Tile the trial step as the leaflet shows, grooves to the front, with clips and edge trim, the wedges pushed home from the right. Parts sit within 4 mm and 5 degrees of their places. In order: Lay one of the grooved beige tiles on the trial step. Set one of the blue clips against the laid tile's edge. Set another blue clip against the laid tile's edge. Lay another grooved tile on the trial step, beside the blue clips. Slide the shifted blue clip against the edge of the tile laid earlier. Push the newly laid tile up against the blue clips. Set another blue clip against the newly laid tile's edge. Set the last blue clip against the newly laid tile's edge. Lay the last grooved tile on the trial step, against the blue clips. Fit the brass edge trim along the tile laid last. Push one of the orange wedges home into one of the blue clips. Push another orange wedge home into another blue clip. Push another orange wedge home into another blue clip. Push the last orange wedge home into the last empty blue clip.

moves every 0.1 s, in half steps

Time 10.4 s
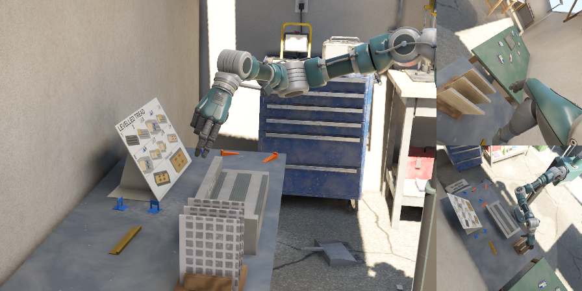C519 R493614581466594507482500402096t515488623i523606624m506606625r490540566l479539560e558590665

hold
R505498502
hold
Ri500498501
R504512500t500506501i500491501m500494500
R508532498t500511501i500486501m500488500
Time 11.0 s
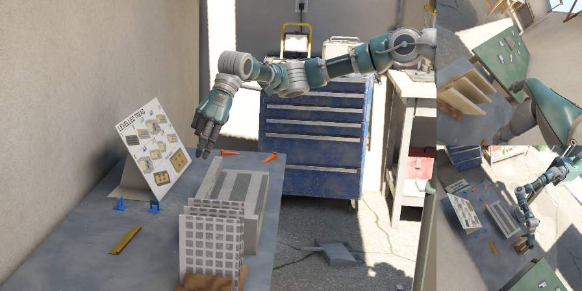C519 R494616580466594507482500402094t515491624i523599626m506603625r490540566l479539560e558590666

R512560496t500512501i501488500m500488500
R514580492t500513500i501490500m500488500
R516590491t500512500i500489500m500488500
R514590492498500501500t500513500i500489500m500488500
R513576495t500513500i500489500m500488500
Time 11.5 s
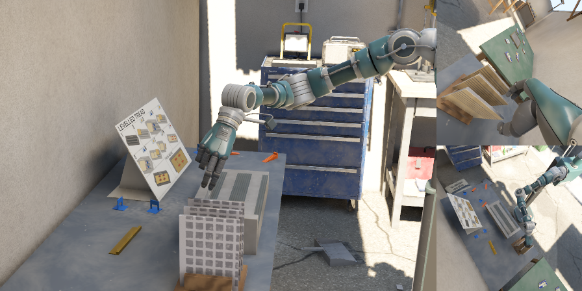C519 R497639578466594506482500402054t515512624i524580626m506582625r490540566l479539560e562599666

R510554497t500511500i500495500m500488500
R506528499t500508500i500494500m500495500
Rt500502500m500496500
Rt500499500i500499500m500499500
R503498501t500506499i499496499m500494499r500500499l500500499
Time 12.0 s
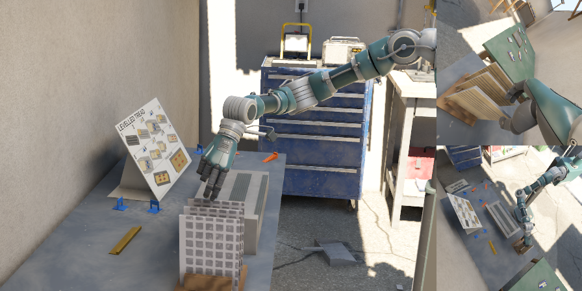C519 R497644578466594506482500402038t515520624i524573626m506573625r490540566l479539560e564603665

Rt500502500i500499500m500498500r500501500
R505508502500498500500t500504500i500495500m500495500
R510526501502498499500t500503500i500496500m500496500
R512538501t500504500i500495500m500495500l501500500
R509538500t500504500i500495500m500495500
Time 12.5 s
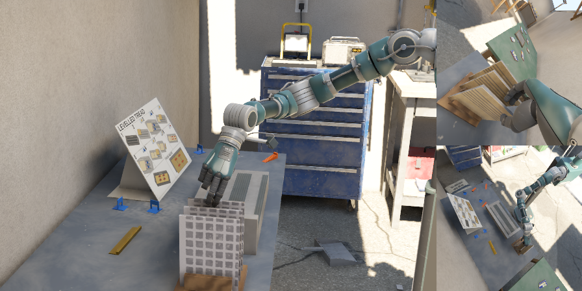C519 R498649578467594506483501401026t515526624i523567625m506567625r490541566l479539559e565605665

R505530502501498502500t500504500i500495500m500495500
R505520502t500504500i500495500m500495500r500499500
R504508503500500500500t500504500i500495500m500495500
Rt500504500i500495500m500495500
Rt500504500i500495500m500495500
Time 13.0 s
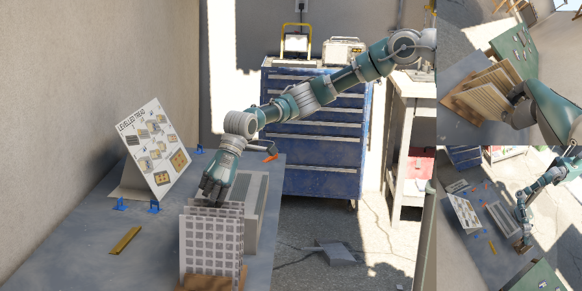C519 R498655578466594506484501401011t515532624i524559626m506558625r490540566l479539559e566607664

Rt500504500i500495500m500495500
Rt500504500i500494500m500495500
Rt500504500i500494500m500497500
Rt500510497i499495498m500496498r500500499
Rt502526489i497489494m499489493r500500497l500500498
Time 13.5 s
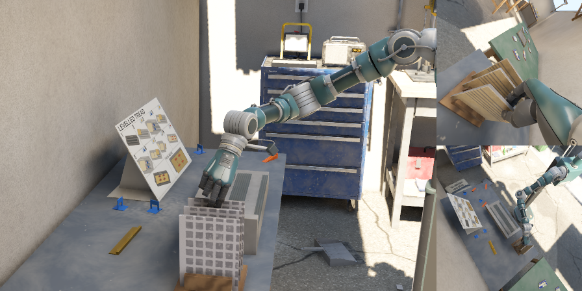C519 R498654578466594506484501401004t515535625i524554626m506554626r490540566l479539559e566607664

Rt505539479i495482490m499482489
Rt505539478i495480490m499481488r500500497l500500497
Rt506539478i494479490m499480488r500500497
Rr500500497l501501498
Rr500500497l501501498
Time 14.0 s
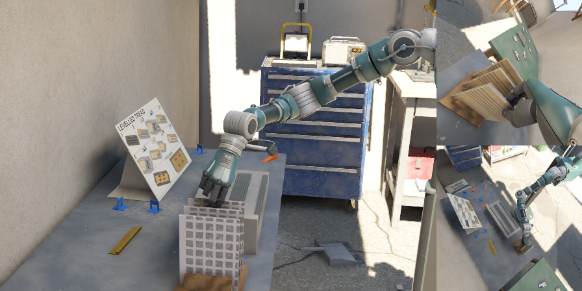C519 R498654578466594506484501401001t516537624i525553625m506554625r490540561l479539555e566607664

R504486500i494479489r500500497l500501498
R504466500
R505432502r500501498l500500498
R509402504503498501500
R515384508506494499500
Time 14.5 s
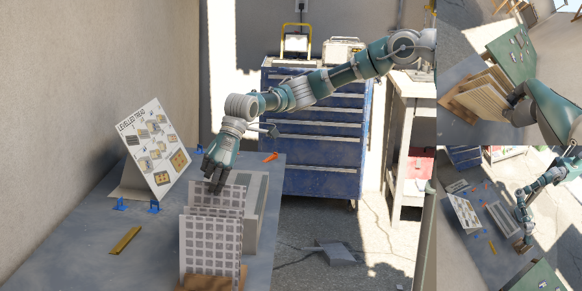C519 R499640578466594507485502401001t516537624i523554626m506553625r491541558l479540552e564601667

R520382512511490499500r499501499l500501499
R526406518516484500500
R529438525523480501500
R530470529530478502500t504539478r500501499l500501499
R531490531533478503500
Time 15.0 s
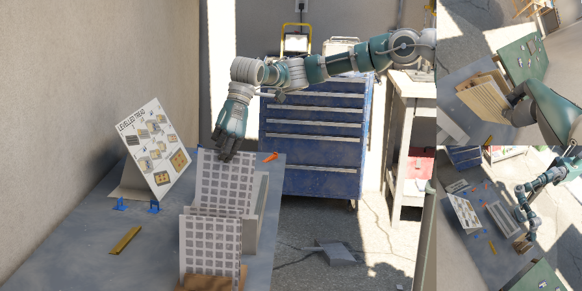C519 R504623584464591518499519402001t517537624i523554626m506553625r490541557l478541551e558587669

R531498531531478503500
R531500531531478503500
R529500532531478503500
R531502531531476503500m498483490r500501499
R531504533532476505500
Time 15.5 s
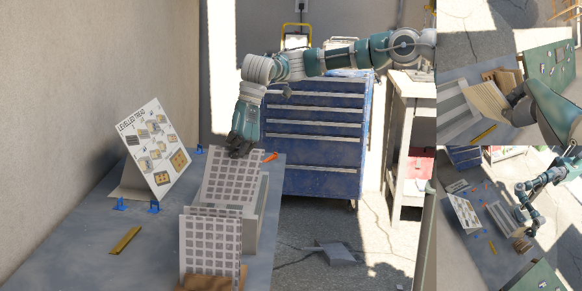C519 R512624594454581537520550416001t517537624i523555626m507552625r490542556l478542551e557581670

R533508532532476508500
R533510532530476509500
R536514533528476510500
R536518533527474513500t501539478
R536522533526474515500
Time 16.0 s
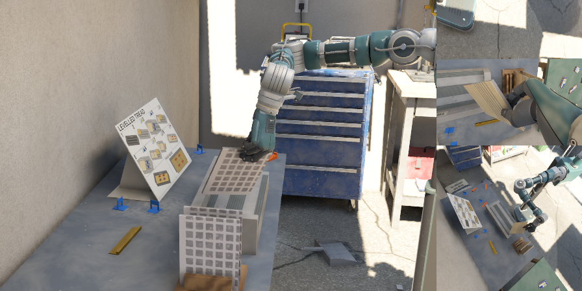C519 R519628602437565543531572438002t518536624i523555626m507552625r490543556l478542551e556574673

R534524534526474515500
R534524534525474513500
R536524533525474513500
R536524533526474515500
R534524534525472516500
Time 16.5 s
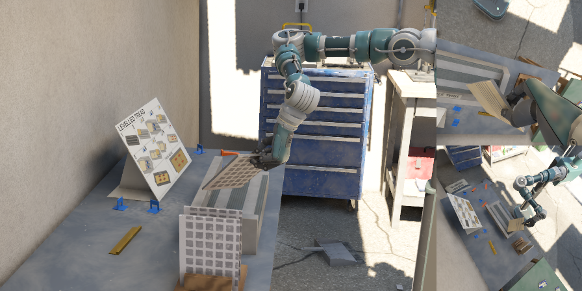C519 R527634611419545537533588464002t518536624i523555626m507552625r490543556l478542551e557567676

R532524535525472516500
R532526535523472517500
R532528535522472520500t499540477m498484490
R531530536520472521500
R528532535519472519500
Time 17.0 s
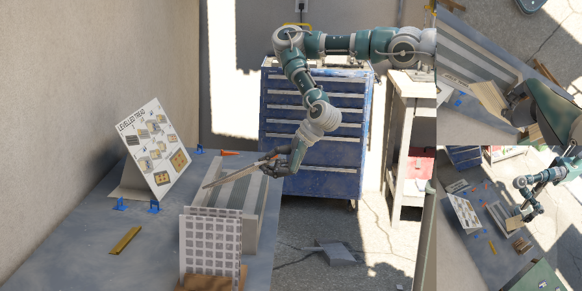C519 R534642619405525520524597490002t518536624i523555626m506551624r490543556l478542551e557566677

R525534534518470520500
R523534535514470522500
R522534536512470523500t499540477m499485491
R523534535512468523500
R520538532513470525500
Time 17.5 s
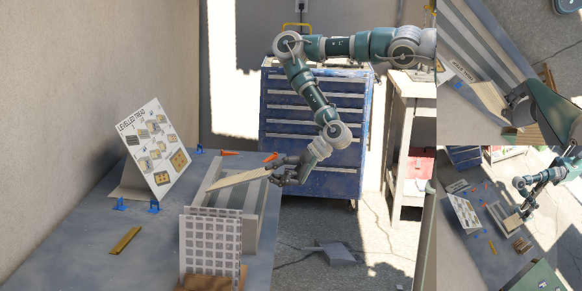C519 R539650627400508497508600505002t518536624i522555626m506551624r490543556l478542551e558570679

R516542530513472525500
R511542521511478524500
R504540512507488521500
R501528502503496514500t498540477m499485492
R502510499
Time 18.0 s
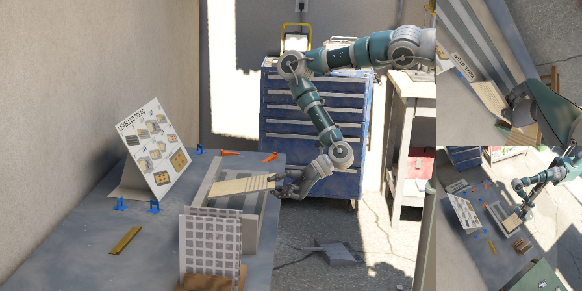C519 R541661631402492481489599512002t518536624i522555626m506552625r490543556l478542551e564584684

hold
hold
R500498500
R500498500500498504500t497540477m498485491
R502502499
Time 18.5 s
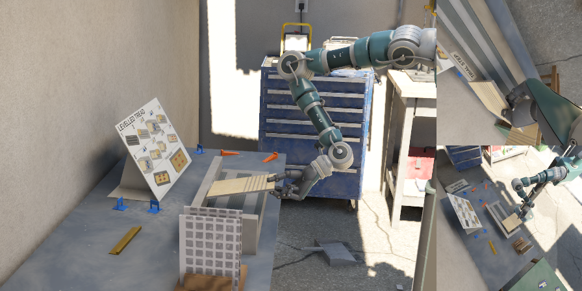C519 R540661630402491480489599512002t517536624i523555626m506552625r490543556l478542551e564584684

R501518493506500506500
R498536488508500507500
R495548487511500508500
R495550487511500508500
R497550486511500508500t497540477
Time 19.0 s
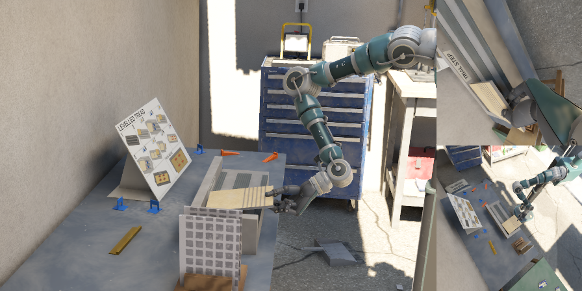C519 R539673627403489480485597520002t517536624i522555626m506552624r490543556l478542551e569597683

R497544486510500506500
R498530488506498506500
R498518492
R500516496
R501516497496498502500
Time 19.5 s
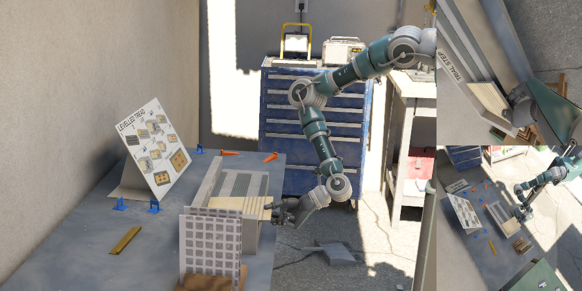C519 R538681625403488479483596523002t516536624i522555626m506552625r490543556l478542551e574607681

R502520499488498504500
R502522499482500505500
R504522498481500506500t497540477i496478489m499486492
R504520498482498505500
R504518498486498503500
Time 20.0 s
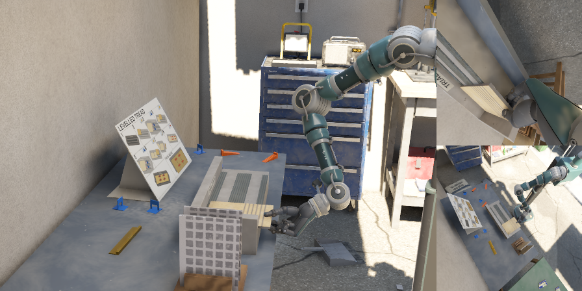C519 R538686624404482480480598508002t515536624i524554625m507553625r490543556l478542551e577611681

R502512499490500503500i495481491m498484491
hold
R504506500498500501500
Ri495484492m500486493
hold
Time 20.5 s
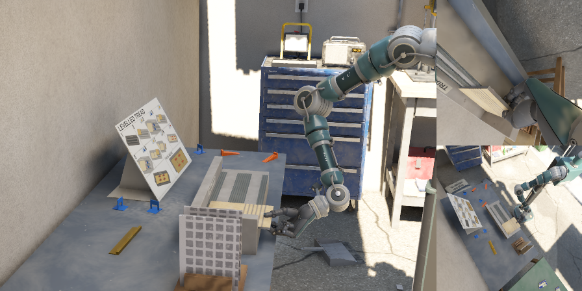C519 R538687624404479482478598503002t514535624i526552625m505551624r490543556l478542551e578612681

R504506500501500497500t499530486i495489495m500491495
R507504501t498510497i495497499m498497498
Rt499501500i498501500m498501500
Rt499500500i500502500m499502500
Rt500500499i500503500m499503500
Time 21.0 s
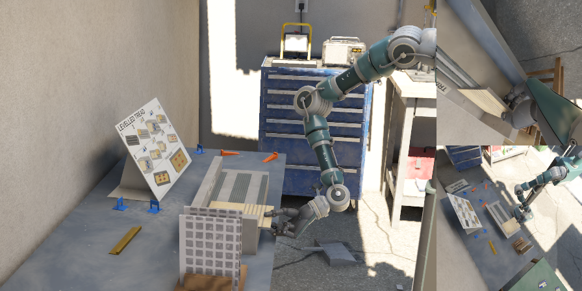C519 R538688624404480482479598503007t515530625i525553625m505552624r490543556l478542551e578612681

R506502499t499500499i500504500m499503500
Rt499497499i500508500m499508500r500499502l500499501
Rt500497499i500509500m501509500r500499504l500498504
R505500502i499507501m502508501r500498507l501497504
R517498507501500493500t501500500l501499505
